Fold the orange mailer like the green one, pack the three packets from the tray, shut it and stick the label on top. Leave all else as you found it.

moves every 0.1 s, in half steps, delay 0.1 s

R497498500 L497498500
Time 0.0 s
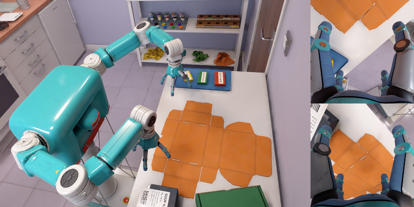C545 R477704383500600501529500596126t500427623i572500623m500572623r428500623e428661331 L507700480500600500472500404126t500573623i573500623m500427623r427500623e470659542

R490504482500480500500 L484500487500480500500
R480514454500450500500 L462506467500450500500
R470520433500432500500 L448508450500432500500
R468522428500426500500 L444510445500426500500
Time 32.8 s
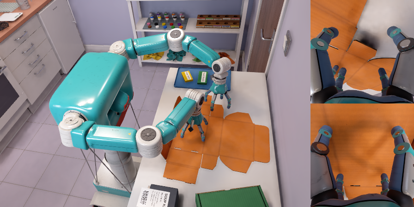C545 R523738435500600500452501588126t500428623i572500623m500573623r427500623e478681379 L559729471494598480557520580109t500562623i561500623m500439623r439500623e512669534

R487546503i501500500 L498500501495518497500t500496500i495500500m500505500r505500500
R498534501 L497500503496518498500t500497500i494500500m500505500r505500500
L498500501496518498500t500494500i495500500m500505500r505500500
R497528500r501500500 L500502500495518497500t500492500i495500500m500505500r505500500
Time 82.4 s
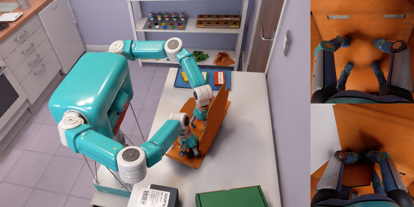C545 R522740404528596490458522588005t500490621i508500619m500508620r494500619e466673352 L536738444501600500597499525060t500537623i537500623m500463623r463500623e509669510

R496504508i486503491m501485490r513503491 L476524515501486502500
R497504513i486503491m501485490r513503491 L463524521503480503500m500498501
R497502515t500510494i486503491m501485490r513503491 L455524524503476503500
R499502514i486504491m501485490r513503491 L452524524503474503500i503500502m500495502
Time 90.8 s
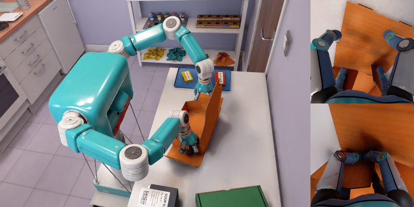C545 R522741408529595490459522589003t500490620i507500618m500507618r494500618e467674355 L545733482500600500579500562103t500557624i557500623m500440623r444500623e509658541

L502504465501524502500t500506500i506500500m500492499r493500500
L499504462500526500500t500503500i503500500m500495499r497500500
L493504454500522500500t500506500i507500500m500491499r492500500
L486502446500518500500t500503499i504500499m500495499r494500499
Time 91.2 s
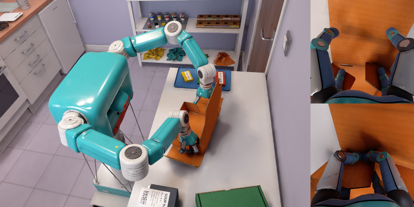C545 R522741408529595490459522589003t500490620i507500618m500507618r494500618e467674355 L544734475500600500588500548113t500561624i561500624m500435623r440500624e510660536

L481502440500516500500t500506500i507500500m500491499r489500499
L481500443500514500500t500503500i503500500m500494499r492500498
L484500453500512500500t500505500i505500500m500493499r489500498
L493500470500508500500
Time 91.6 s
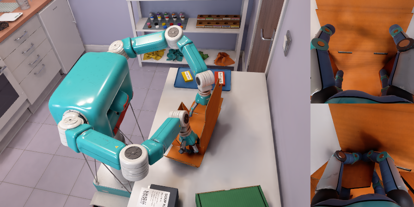C545 R522741408529595490459522589003t500490620i507500618m500507618r494500618e467674355 L540735462500600500593500537126t500568623i568500623m500427622r430500623e511662525

L507500502500504500500i502500500
L521498537m500499500
L535498573m500502500r499500499
L543498589500494500500m500503501r501500500
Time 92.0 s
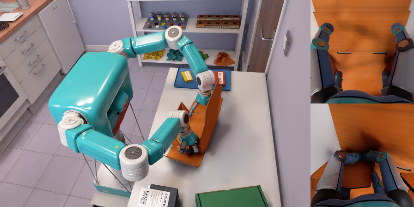C545 R522741408529595490459522589003t500490620i507500618m500507618r494500618e468674355 L542734466500600500594500535126t500570623i570500623m500424622r425500622e511662527

L543494586498482501500m500504501r502500500e494490562
L539488574497468503500m500504501r503500501
L532484554495454504500r504500501
L525484539495448504500
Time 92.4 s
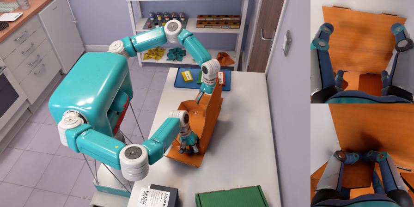C545 R522741408529595490459522589003t500490620i507500618m500507618r494500618e467674355 L551732485499600497583503555126t500570623i570500623m500429623r428500623e510660542

L514490520497464503500
hold
hold
hold
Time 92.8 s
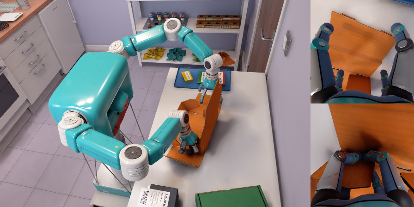C545 R522741408529595490459522589003t500490620i507500618m500507618r494500618e467674355 L553731488498600495574504568126t500570623i570500623m500430623r430500623e509660544

hold
L500498500
hold
hold
L502500499
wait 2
Li501500499r499500500
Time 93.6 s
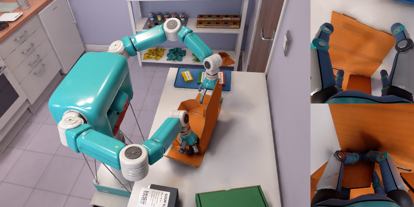C545 R522741408529595490459522589003t500490620i507500618m500507618r494500618e467674355 L553731488498600495574504567126t500570623i570500623m500430623r430500623e509660544

Lt500501500i508500497m500499500r492500497
Lt500502500i514500494m500498500r483500492
Li523500487r481500490
Lt500502500i517500490m500498500r485500491
Li513500491r490500493
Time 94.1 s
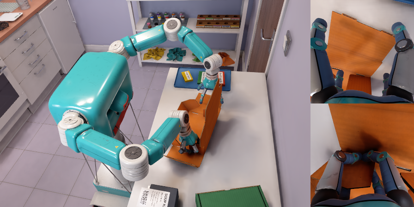C545 R522741408529595490459522589003t500490620i507500618m500507618r494500618e467674355 L553731488498600495574504567126t500572623i586500616m500428623r414500616e509660544

Li507500495r494500495
Lr496500497
Rm500470471r528500473
Rt500523483i472500477m500472476r526500477 L503500500500498500500t500497501m500505502r497500498
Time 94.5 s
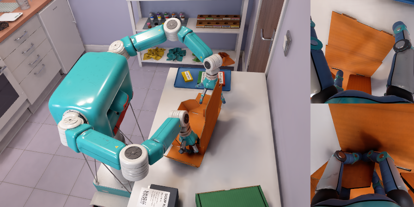C545 R522741408529595490459522589003t500490620i507500618m500507618r494500618e467674355 L553731488498600495574504567126t500573623i596500608m500427623r406500610e509660544

Rt500521485i474500479m500473478r525500479 L503502503498496501500t500489503i498500502m500517505r500500501
Rt500520486i476500481m500475480r523500481 L503504503498494501500t500495500i499500500m500505500r498500499
Rt500519487i477500483m500476482r522500483 L503504503500492500500
Rt500518488m500477483r521500484 L503504503501492502500t500498500m500503500r501500500
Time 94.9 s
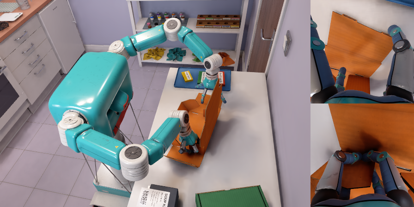C545 R522741408529595490459522589003t500490620i507500618m500507618r494500618e467674355 L553732488498600495571505570117t500566624i594500611m500436625r404500608e509660544

Ri478500484 L505504503501494502500t500500499i502500498m500498498r501500500
Rm500478484r520500485 L505506503498494501500t500497499m500502499r500500499
Rt500517489i479500485 L503504503498492501500t500497499
L503504503500492500500t500496499m500503499
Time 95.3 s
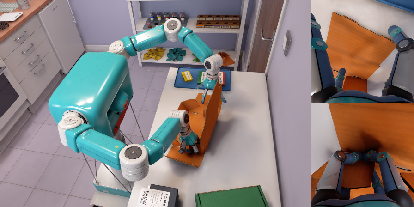C545 R522741408529595490459522588003t500490621i507500618m500507618r494500618e467674355 L553733489498600494567506574113t500564623i593500612m500437624r407500612e509661545

L504504505500494500500t500496500m500504500
L504504505498494501500t500497500m500504500
L504504505500494503500t500497500m500505500
L504504502501494502500
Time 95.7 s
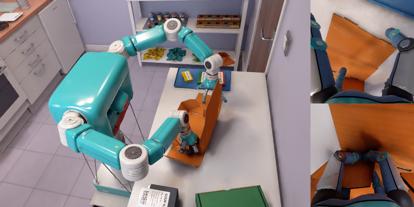C545 R522741408529595490459522588003t500490621i507500618m500507618r494500618e467674355 L554734490497600494564506577106t500560623i593500612m500440623r407500612e509661545

L503504503500492500500t500498500m500504500
L503504503500492500500t500492500m500505500
Ri480500486m500479485r519500486 L504504505500494500500t500497500m500505500
L504504502500494500500t500491500m500505500
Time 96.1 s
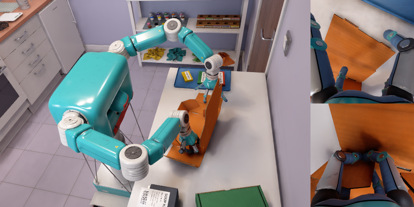C545 R522741408529595490459522588003t500490621i507500618m500507618r494500618e467674355 L554735491497600494559506580095t500554623i593500611m500446623r407500612e509661546

L504504505498494501500m500505500
L504504505500494503500t500492500m500505500
L505504503501492502500t500495500m500505500
L504504502500492500500t500494499m500505500
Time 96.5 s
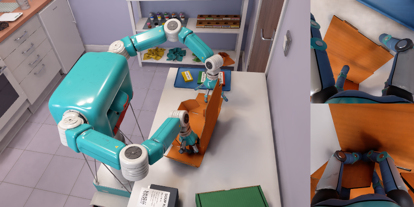C545 R522741408529595490459522588003t500490621i507500618m500507618r494500618e467674355 L555736492497600494555507583081t500546623i593500611m500452623r407500612e509662546

L503504503500494500500m500505500
L503504503498494501500t500496498m500505499
L503504503498494501500t500496497m500505498
L504504505500492500500t500495495i503500497m500505496
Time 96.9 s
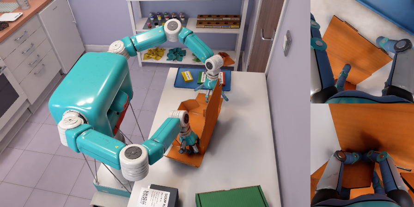C545 R522741408529595490459522588003t500490621i507500618m500507618r494500618e467674355 L555737492497600492551508586069t500540621i593500611m500457622r407500612e509663547

L504504505501492502500m500506495
L504504505501494502500t500495495m500505495
L503504503498494501500t500496496m500505495
L503506503498494501500m500504495
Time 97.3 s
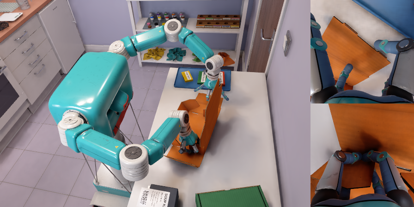C545 R522741408529595490459522588003t500490621i507500618m500507618r494500618e467674355 L555738493497600492546508588056t500534615i593500612m500464617r407500612e509663547

L504506505500494500500m500504495
L504508502501494502500t500499499m500504496
L502510499501494502500t500498498m500504498
L499516496t500497497
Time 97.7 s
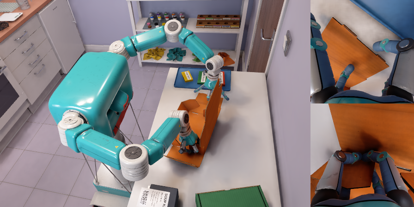C545 R522741408529595490459522588003t500490621i507500618m500507618r494500618e467674355 L556739494496600493542508590050t500532613i593500612m500469612r407500612e509664547

L498522494t500497498
L498520491497500500500t500497500i503500497m500505498r497500497
L496512485t500493499i501500499m500513494r499500499
L493510482t500490497i498500502m500517491r502500502
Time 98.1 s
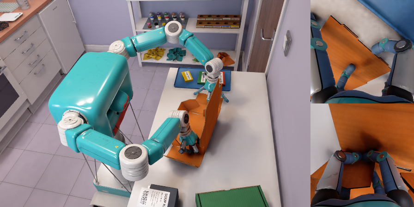C545 R522741408529595490459522588003t500490621i507500618m500507618r494500618e468674355 L555742492497600492541509591039t500528610i592500612m500475610r408500612e510665546

L492510481498500504500t500502502i503500497m500496502r498500498
L490504479488500507500i504500496m500490504r497500497
L492492481475502513500
L494482487467502517500i503500497r496500496
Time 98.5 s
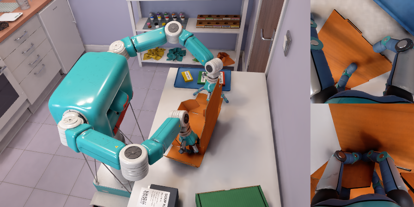C545 R522741408529595490459522588003t500490621i507500618m500507618r494500618e467674355 L554741491494599485540517590048t500535611i595500610m500473610r407500611e510666548

L495470488463500518500t500494501
L494462484466500515500t500491499r498500498
L493456480473502512500t500488497
L490458472481502508500t500485496
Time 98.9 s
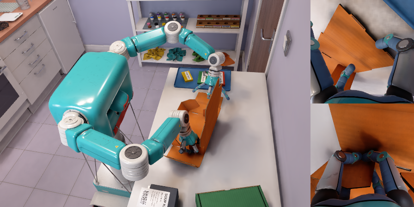C545 R522741408529595489459522588003t500490621i507500618m500507618r494500618e467674355 L554734490484592464537539584055t500540615i596500608m500471611r404500608e508669554

L486462465485502507500t500482494
L491474476493502504500t500480493
L503494500504504499500t500479492
L511524519515504496500t500483494
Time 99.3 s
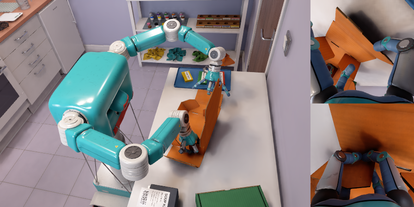C545 R522741407529595489459522588003t500490621i507500618m500507618r494500618e467674355 L553728489483591461537542583045t500530611i596500608m500471611r404500608e508667555

L515548527518502493500t500491496
L511556522518500490500t500505502
L504552505518500490500t500510504
L497534490515500493500t500510504
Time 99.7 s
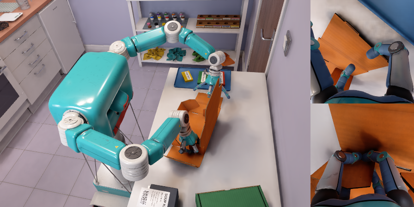C545 R522741407529595490459522588003t500490621i507500618m500507618r494500618e467674355 L555739493489596475540527588039t500523609i596500608m500471611r404500608e509669552

L493514482
L492502481504500499500t500503502
L491504476504500499500t500502502
L488500471512500495500
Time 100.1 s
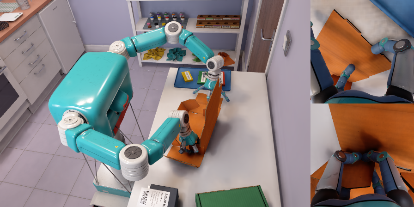C545 R522741407529595490459522588003t500490621i507500618m500507618r494500618e467674355 L554740490492598481540521589045t500530610i596500608m500471611r404500608e510667549

L487492469524500491500
L487482469535500486500
L487476472544500481500e499450418
L490482479549500477500t500499500
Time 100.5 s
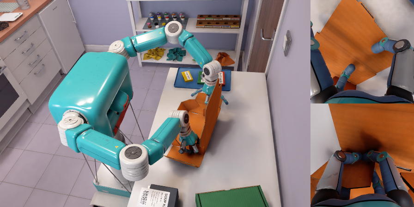C545 R522741407529595490459522588003t500490621i507500618m500507618r494500618e467674355 L551737484502600505541495591045t500530612i596500608m500471611r404500608e510660536

L497492490550500476500
L502502496550500476500
L503508500550502476500
L501508494543502480500m500502500
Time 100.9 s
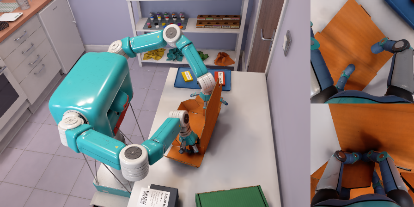C545 R522741407529595490459522588003t500490621i507500618m500507618r494500618e467674355 L551737484519589541537454581045t500529612i596500608m500471611r404500608e508657517

L494506484533500486500t500496498i498500502m500509497r501500501
L493508480518500493500t500492495i496500503m500513494r503500503
L492508478t500486493i495500504m500516492r505500504
L493500480t500489495i495500504m500510496r505500504
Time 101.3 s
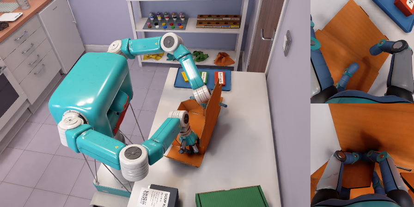C545 R522741407529595490459522588003t500490621i507500618m500507618r494500618e467674355 L549737480525580554534440573023t500522607i593500611m500485604r406500610e506659507

L496494485497498503500t500491498i495500504m500508498r505500504
L498490491494498502500i495500504m500505501r505500504
L498490494494500502500t500505506i505500496m500489509r496500497
L498490494494500502500t500506506i507500495m500491508r494500495
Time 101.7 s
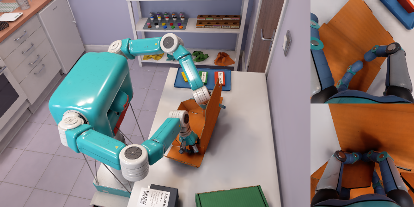C545 R522741407529595490459522588003t500490621i507500618m500507618r494500618e467674355 L548736478524582552534443575009t500514606i589500614m500491605r410500614e506658506

L499492493493500504500t500503505
L499492493493500504500t500500501m500499501
L498492491494500505500t500494497i499500501m500508496r501500501
L498494491494500505500t500491494i496500504m500514492r503500503
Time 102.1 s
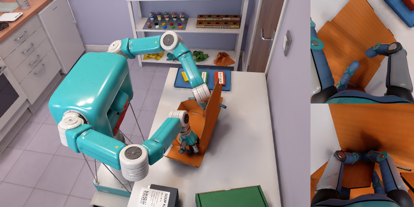C545 R522741407529595490459522588003t500490621i507500618m500507618r494500618e467674355 L547734476522585548535448578018t500517610i596500609m500485610r405500609e506657508

L499496493493500504500t500488491i494500505m500518487r505500504
L499498496493500504500t500492496i494500505m500511493r505500504
L500498497494500502500t500493498i495500504m500509496r505500504
L500500497494500502500t500502507i505500495m500494509r495500496
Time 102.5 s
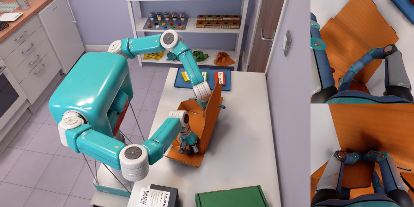C545 R522741407529595490459522588003t500490621i507500618m500507618r494500618e467674355 L547733475520588543536452580000t500508605i590500614m500497604r410500613e506656510

Lt500504505m500494507
Lt500502503i504500496m500497504r498500498
Lt500500501i505500496m500496502r497500498
Lt500499501
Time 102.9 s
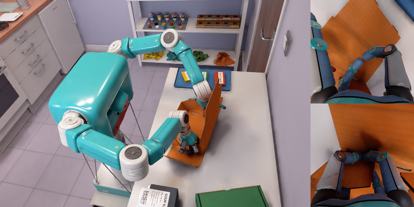C545 R522741407529595490459522588003t500490621i507500618m500507618r494500618e467674355 L547734474519589542537454581003t500510610i592500613m500493610r406500610e507656511

L502498499t500496501m500503502
L502498499497500503500t500496501m500504501
L500498497t500495500
Lt500498499m500502498
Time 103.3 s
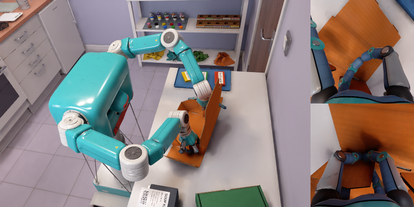C545 R522741408529595490459522588003t500490621i507500618m500507618r494500618e467674355 L547733474518590540537456582000t500506612i596500609m500494612r404500608e507656511

L502500499498500501500t500494495i499500501m500509493r503500502
Lt500493495i495500504m500511492r505500504
Lt500498499i493500506m500504498r505500504
Lr505500504
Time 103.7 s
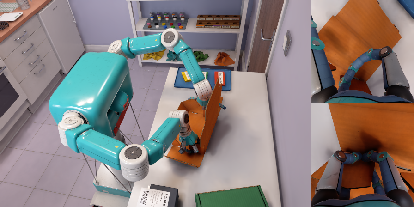C545 R522741407529595490459522588003t500490621i507500618m500507618r494500618e467674355 L547733474518590540537456582000t500505611i592500612m500496611r408500611e507656512

Lt500499499i496500503m500503498r505500504
L504502505497500503500t500499499i499500501m500502498r503500502
L508504516491500505500t500502499i503500498m500499499r498500499
L512504524485500507500t500506500i506500495m500493500r494500495
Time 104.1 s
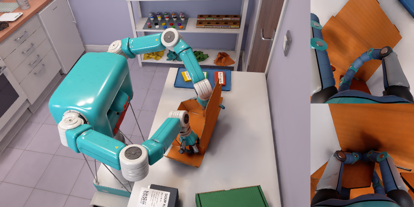C545 R522741407529595490459522588003t500490621i507500618m500507618r494500618e467674355 L547734475517591538538458583000t500506611i589500615m500495611r412500615e507656512

L512502524482500507500t500507500i504500496m500492500r493500494
L512504524482500507500t500507501m500491501
L513506525485500507500t500506500i503500497m500493501
L513506525485500507500t500506500m500493500
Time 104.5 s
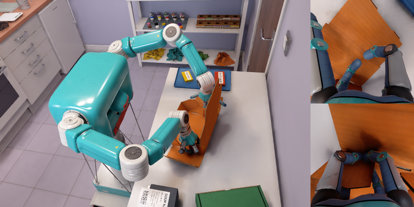C545 R522741408529595490459522588003t500490621i507500618m500507618r494500618e467674355 L550735481512596525540472587014t500514611i591500613m500486611r408500612e509656525

L513504525484500508500
L513504525484500508500t500505500m500494500
L513504525484500508500
L514504523484500508500t500505500m500494500
